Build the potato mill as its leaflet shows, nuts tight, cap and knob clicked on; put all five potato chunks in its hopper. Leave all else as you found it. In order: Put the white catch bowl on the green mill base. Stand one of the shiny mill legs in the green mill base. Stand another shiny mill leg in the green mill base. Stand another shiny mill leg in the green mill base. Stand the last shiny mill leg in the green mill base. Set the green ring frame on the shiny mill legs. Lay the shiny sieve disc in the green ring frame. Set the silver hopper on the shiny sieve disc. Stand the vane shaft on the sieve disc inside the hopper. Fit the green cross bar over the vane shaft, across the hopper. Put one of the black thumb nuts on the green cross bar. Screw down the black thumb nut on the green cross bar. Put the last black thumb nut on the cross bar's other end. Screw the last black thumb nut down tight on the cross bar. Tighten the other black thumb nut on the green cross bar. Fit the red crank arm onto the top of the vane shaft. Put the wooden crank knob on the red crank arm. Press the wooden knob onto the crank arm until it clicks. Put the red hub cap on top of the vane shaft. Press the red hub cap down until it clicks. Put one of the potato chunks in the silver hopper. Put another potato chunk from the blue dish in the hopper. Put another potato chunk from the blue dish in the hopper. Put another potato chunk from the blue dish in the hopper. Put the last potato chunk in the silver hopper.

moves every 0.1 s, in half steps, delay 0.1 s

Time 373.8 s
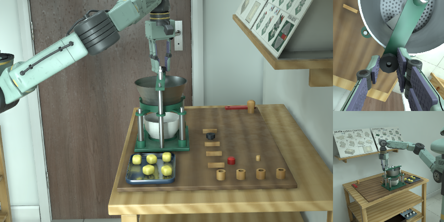C517 R494587672500600500404500471027e453547594

R498500500500542500500
R498500500500512500500
hold
hold
R498500502500498500510
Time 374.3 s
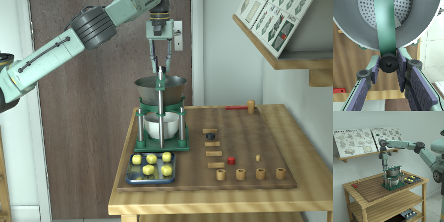C517 R494587672500600500401500510027e452544594

hold
hold
R500500500
hold
hold
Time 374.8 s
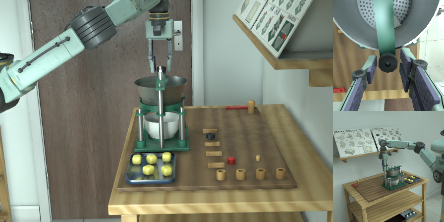C517 R493587672500600499400500510037e452544594

R500488500
R502468500500498500500
R510450497500482500507
R525444490500456502500
R541448485500436502500
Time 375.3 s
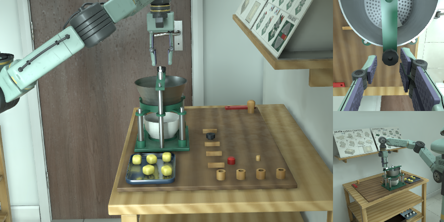C517 R495579671500600500400500500037e451542596

R549460485500426500500
R555476490498422498500
R561494494498422496500
R564508496498422494500
R563516494499422492500
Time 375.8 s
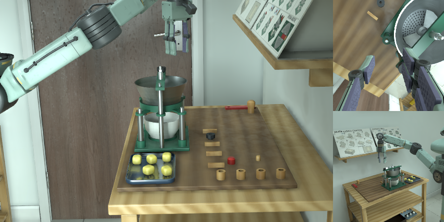C517 R509572669501600499423500437044e454545605

R557526492499422492500
R547536487498422494500
R537546482498422496500
R527556478498420498500
R520562475498422500500
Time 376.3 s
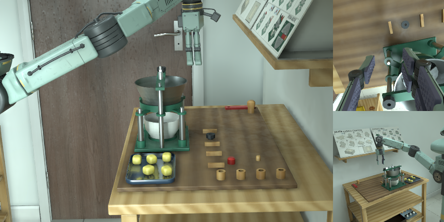C517 R522581665505600501484501401044e458552607

R516564473498422500500
R516566473498422502500
R514568473498422502500
R514568473498422502500
R514568471498422502500
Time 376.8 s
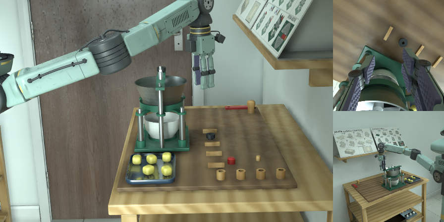C517 R526599658503600502553500415044e461562598

R514568471498422502500
R514568471498420502500
R514566473498422502500
R514566475498426500500
R511560479498440500500
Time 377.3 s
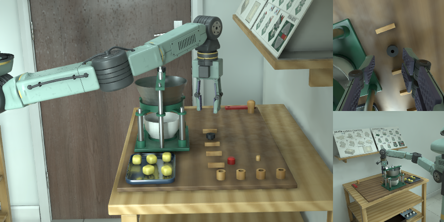C517 R530617651500600501596500471044e463572592

R507550486498464500500
R502530496500486500500
hold
hold
hold
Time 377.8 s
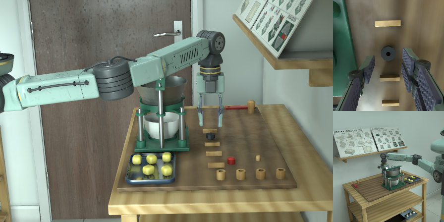C517 R531626648500600500600500494044e463577590

R500500500
R500502500
R500514500
R500528500498498500500
R498540500
R498542500
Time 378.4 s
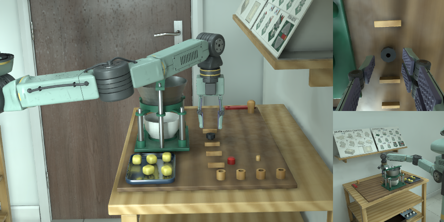C517 R531628648500600500600500494044e463579589

R500536500
R500526500
hold
hold
hold
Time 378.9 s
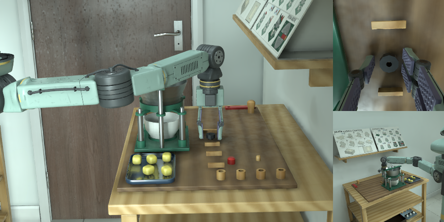C517 R531636648500600499600500495044e463583589

R500500500500500500460
R500500500500500500460
R500500500500500500460
R500500500500500500460
hold
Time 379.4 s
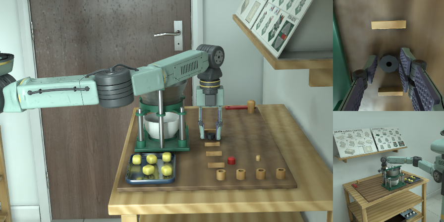C517 R531636648500600499600500495032e463582588

hold
hold
hold
hold
hold
R502476498500494500500
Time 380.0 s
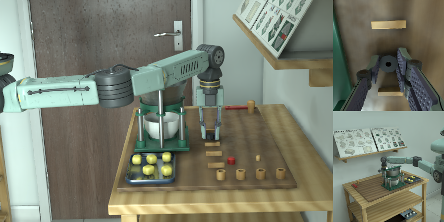C517 R531636648500600499600500495027e463582589

R502452494500486502500
R503432486502468502500
R505426478502448502500
R506420472500436502500
R500420470500432502500
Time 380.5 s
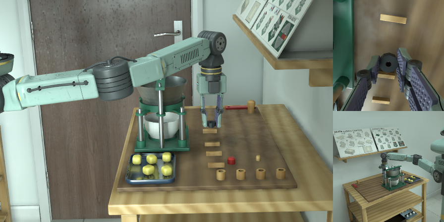C517 R532622645499600500597501523027e462574589

R488420465500432502500
R477418460500432500500e478450471
R463418456500432498500e471448454
R451418453498434496500
R447424454500434498500
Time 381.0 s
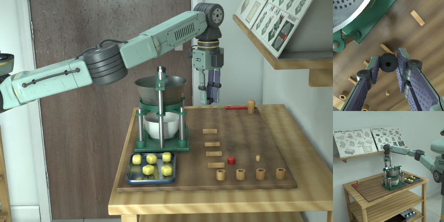C517 R527602636499600500570501572027e458565583

R448434461500434498500
R448444469500432500500
R445456478498434500500
R445466486498432502500e470480466
R446476493500434502500e470476470
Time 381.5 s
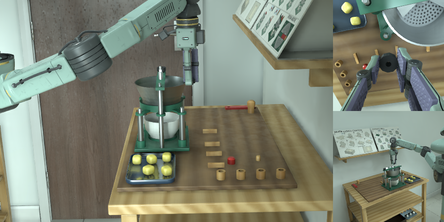C517 R512584626503600500509500600027e448557568

R444484498500432504500
R444490504500436504500
R453496507500446504500
R466498506500458502500
R480500503500474502500
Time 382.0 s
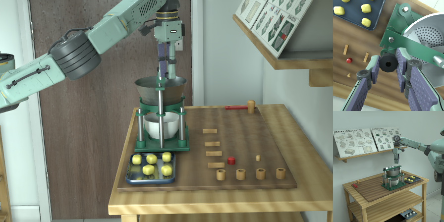C517 R499581626501600500459500591027e444556563

hold
hold
hold
R488502495
R479504489
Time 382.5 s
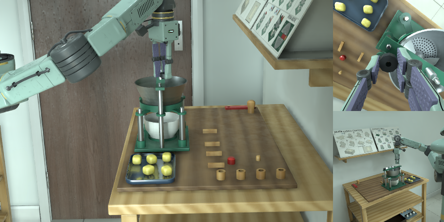C517 R496581626500600500448500586027e444557562

R481504489
R488504493
R494510498500500500500
R498512498
R500516500
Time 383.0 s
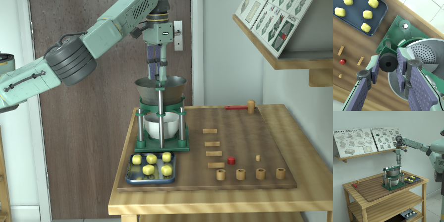C517 R492582624500600500449500586027e442558558

R500518500
hold
R500504502
R500502502
hold
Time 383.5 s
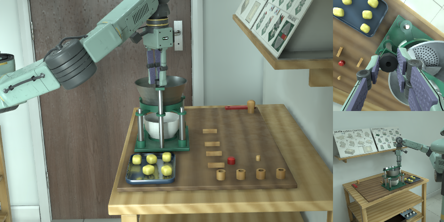C517 R492585624500600500449500586027e442560557

R500502502500508500500
R500502502500544500500
R500502502500584500500
R500502502500606500500
R500502502500610500500e476460498
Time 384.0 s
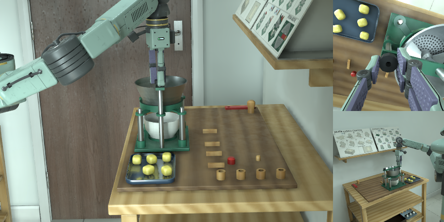C517 R492585624501600500486500599027e441557557

R500502502500610500500
R500502500500608500500
R500502500500608500500e488478503
R500502500500610500500e494488502
R500502500500608500500e502504500
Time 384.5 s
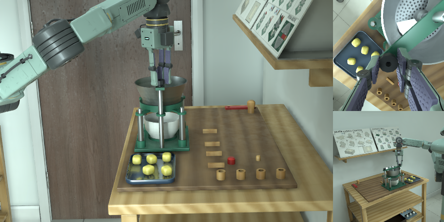C517 R492585624500600499577500564027e436548558

R500502500500608500500e500498502
R500502500500610500500e502504500
R500502500500608500500
R500502500500610500500e502502500
R500502500500610500500e502506498
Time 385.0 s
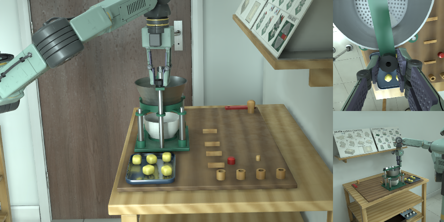C517 R493585624500600499596500471027e435547558

R500502500500610500500e506510498
R498502500500610500500e498500498
R498502500500608500500e500500498
R498502500500610500500e496496500
R498502500500608500500e500502498
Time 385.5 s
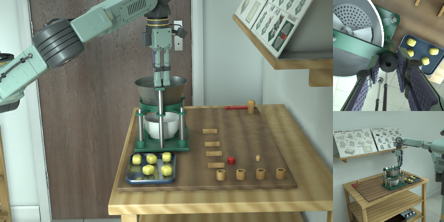C517 R493585624500600500526500403027e436548558

R498502500500608500500e504508498
R498502500500608500500e500502498
R498502500500608500500e498500498
R498502502500608500500e496498498
R498502502500608500500e502506498
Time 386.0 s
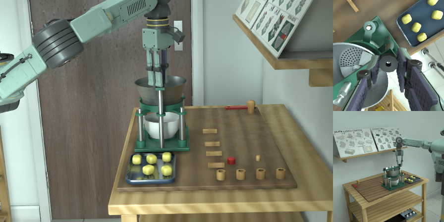C517 R493586624500600500433500426027e436548558

R498502502500608500500e498500498
R498502502500608500500e500504498
R498502502500610500500
R500502502502602500500e488480503
R500502502502566500500
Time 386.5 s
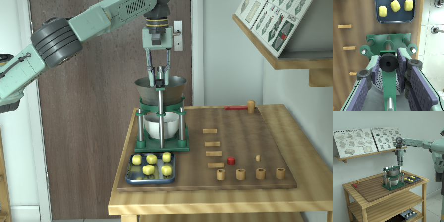C517 R493586624500600500401500516027e435547558

hold
R500502502500504500500
hold
hold
R500502502500498500510
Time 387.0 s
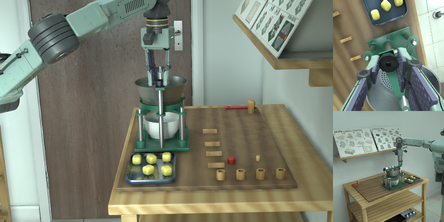C517 R492586624500600500406500535027e433545558

hold
hold
hold
R500500500502492500500
R500500500500456500500
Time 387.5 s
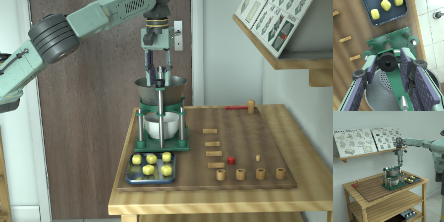C517 R492586624500600500406500534037e433545558

R500500498500414500500
R500500500500394500500
R500500500500390500500
R500500500498392500500e526542500
R500500500498392498500
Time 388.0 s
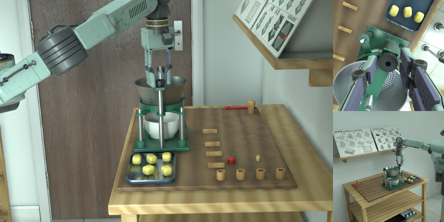C517 R492586624500600500411500454037e438552557

R502500500500392500500e508512501
R500500500500390500500
R500498500500392500500e500500500
R500500502500388500500e500502500
R500500500500390500500e496494500
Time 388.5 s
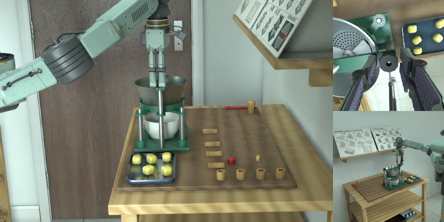C517 R493586624500600500491500400037e441557557

R500500500500392500500e498498500
R500500500500392500500e496494500
R500500500500388500500e500500500
R500500500500390500500e504510498
R500500500500390500500e500500500
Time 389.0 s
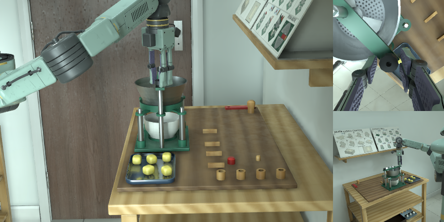C517 R493586624500600500579500439037e440556557

R500500500500388500500e500500500
R500500500500390500500e496494500
R500500500500392500500e500500500
R500500500500390500500e498496500
R500500500500388500500
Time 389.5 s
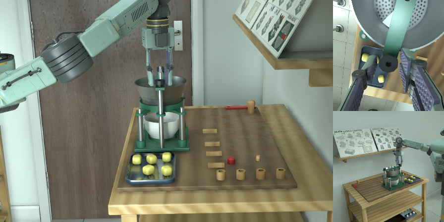C517 R492586624500600500594500534037e440556557

R500500500500390500500e500500500
R500502500500392500500e500500500
R500500500500392500500e496492500
R500500500500390500500e500502500
R500500500500390500500e496494500
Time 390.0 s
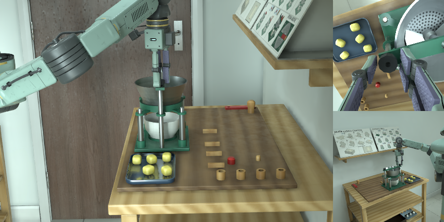C517 R493586624500600500521500598037e440556557

R500500500500388500500
R500498500500398500500e508514501
R500500500500436500500
hold
R500500500500496500500
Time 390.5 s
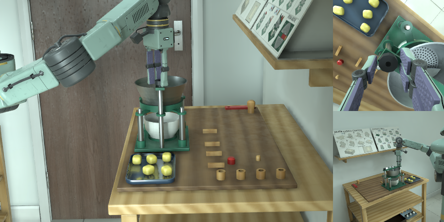C517 R492586624500600500445500583037e441558557

R500500500500500500463
hold
hold
hold
hold
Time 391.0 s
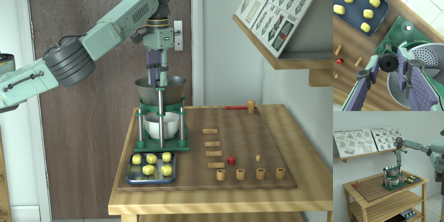C517 R493586624500600500444500583028e442559557

hold
R500500502500508500500
R500500502500544500500
R500500502500584500500
R500500502500606500500
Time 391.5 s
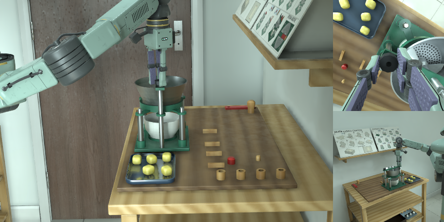C517 R493586624500600500464500593027e441557557

R500500502500610500500
R500500502500610500500
R500500502500608500500
R500500502500612500500e490482501
R500500502500610500500e494492500
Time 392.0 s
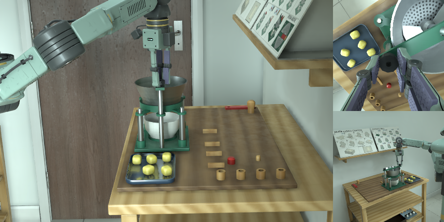C517 R492586624500600500560500580027e436549558

R500500502500608500500e500500500
R500500502500612500500e502506498
R500500502500608500500e500502498
R500500500500610500500e500500500
R500500500500612500500e498498500
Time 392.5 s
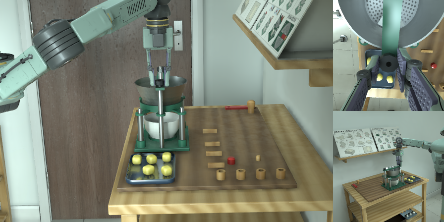C517 R492586624500600500600500493027e436548558

R500500500500608500500e502506498
R500500500500612500500e498498500
R500500500500608500500e500500500
R500500500500608500500e500500500
R500500500500610500500e502504498
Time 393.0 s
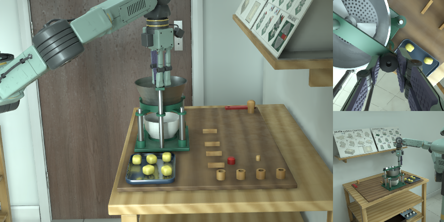C517 R493586624500600500548500412027e436548558

R500500500500610500500e498498500
R500502500500612500500e500500500
R500502500500610500500e496494500
R500502500500610500500e500500500
R498502500500608500500e504506500
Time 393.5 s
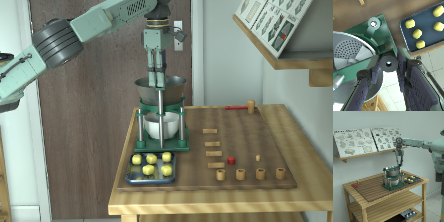C517 R493586624500600500450500413027e435548558

R498502500500608500500e500502500
R498502500500612500500e500500500
R498502500500610500500e498496500
R498502502500612500500
R498502502500602500500
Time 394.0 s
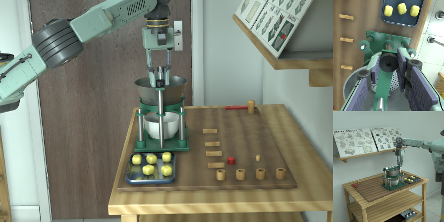C517 R493586624500600500400500495027e435548558

R498502502500566500500
hold
hold
hold
R498502502500500500510
hold
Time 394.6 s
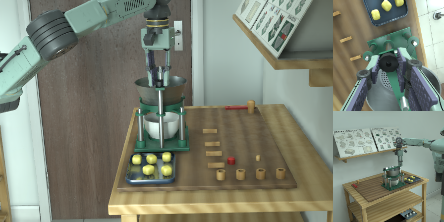C517 R493586624500600500406500534027e432543559

hold
R500498500
hold
hold
R500500500500474500500
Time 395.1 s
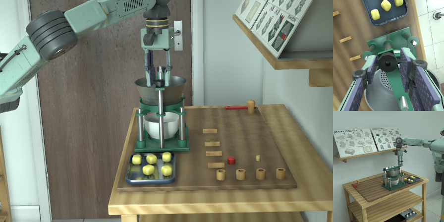C517 R492586624500600500406500534037e432542559

R500500500500432500500e518532493
R500502500500402500500
R502502500500394500500
R500500500500392500500
R500500500500388500500
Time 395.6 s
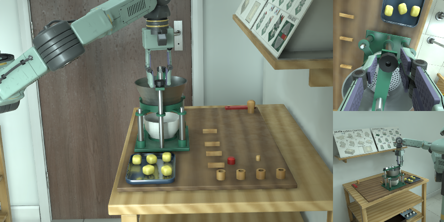C517 R492586624500600500403500474037e436550557

R500500500500390500500
R500500500498388500500e512520501
R500500500498392500500e508510503
R500500500500390500500e504506500
R500500500500392500500e500502498
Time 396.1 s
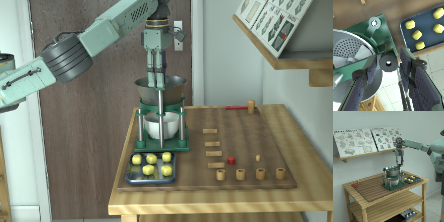C517 R492586624500600499472500404037e440556557

R500500500500390500500e498498500
R500500500500388500500e498496500
R500500500500388500500e498498500
R500500500500390500500e498498500
R500500500500392500500e504508500
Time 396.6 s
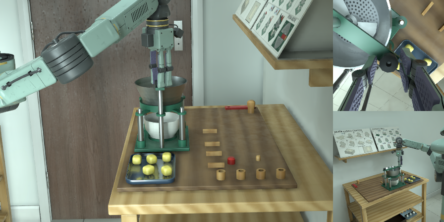C517 R493586624500600500567500425037e440556557

R500500500500390500500e500500500
R500502500500390500500e502502500
R500500500500390500500e498494500
R500500500500388500500e500500500
R500500500500388500500e496494500
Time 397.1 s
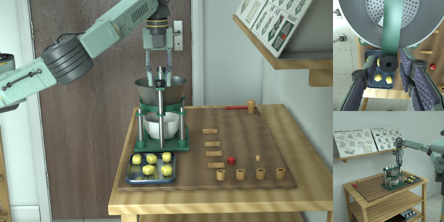C517 R492586624500600500599500515037e440557557

R500500500500390500500
R500500500500390500500e500498500
R500502500500390500500e500500500
R500500500500392500500e498494502
R500500500500388500500e502502502
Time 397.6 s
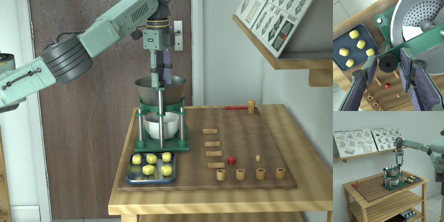C517 R492586624500600500540500592037e440557557

R500498500500390500500
R500500500500392500500e502502500
R500500500500414500500
R500500498498456500500
hold
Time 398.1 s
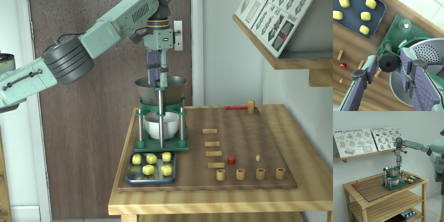C517 R492586624500600500448500586037e441557557

hold
R500498500500500500463
hold
hold
hold
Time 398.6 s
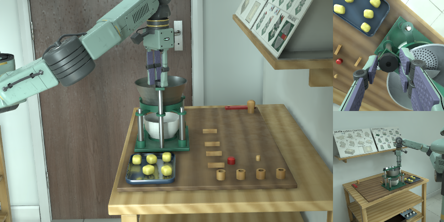C517 R493586624500600500443500582031e441558558

hold
hold
R498500502500526500500
R498500502500568500500e484474497
R498502502502598500500
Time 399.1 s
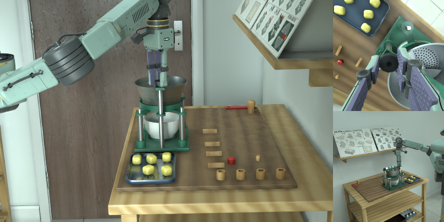C517 R493586624500600499449500586027e441557558

R500502502500608500500
R500502502500610500500
R500502502500612500500
R500502502500612500500e488484501
R500502502500612500500e502506500
